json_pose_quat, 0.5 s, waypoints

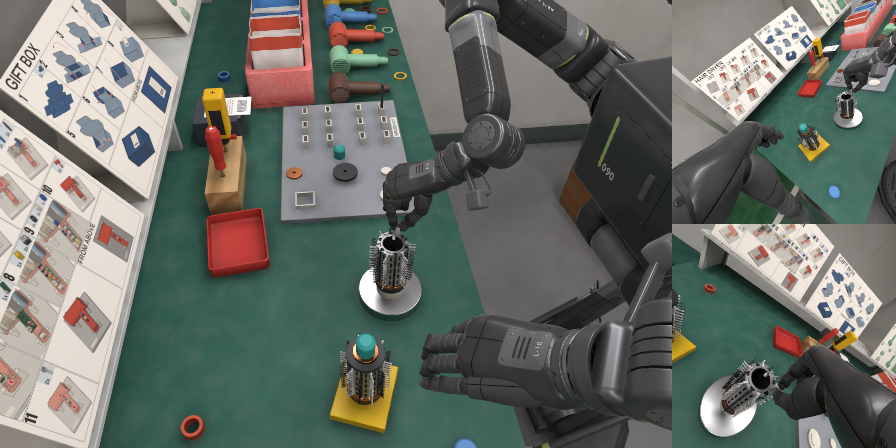R 460 -28 166, 12 -5 -99, 94 -32 13, 0, tips 17 39 124, 17 52 126, 7 45 62, -10 43 56, -22 42 51. L 466 339 333, -11 -15 -98, -80 60 0, 96, tips 15 12 123, 21 -106 124, 4 -106 125, -13 -107 122, -28 -104 102. Base. Camera 654 557 840, -10 -67 -74, -98 18 -3
{"right": {"position": [0.460, -0.028, 0.166], "rotation": [0.054, 0.812, 0.580, 0.037], "gripper": 0.000, "thumb": [0.017, 0.039, 0.124], "index": [0.017, 0.052, 0.126], "middle": [0.007, 0.045, 0.062], "ring": [-0.010, 0.043, 0.056], "little": [-0.022, 0.042, 0.051]}, "left": {"position": [0.466, 0.339, 0.333], "rotation": [0.081, 0.443, -0.892, 0.042], "gripper": 0.096, "thumb": [0.015, 0.012, 0.123], "index": [0.021, -0.106, 0.124], "middle": [0.004, -0.106, 0.125], "ring": [-0.013, -0.107, 0.122], "little": [-0.028, -0.104, 0.102]}, "base": [0.000, 0.000, 0.000]}

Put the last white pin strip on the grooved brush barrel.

{"right": {"position": [0.471, -0.032, 0.166], "rotation": [0.046, 0.703, 0.708, 0.047], "thumb": [0.018, 0.045, 0.122], "index": [0.018, 0.046, 0.124], "middle": [0.007, 0.044, 0.063], "ring": [-0.010, 0.044, 0.055]}, "left": {"rotation": [0.080, 0.444, -0.892, 0.041]}, "base": [0.000, 0.000, 0.001]}
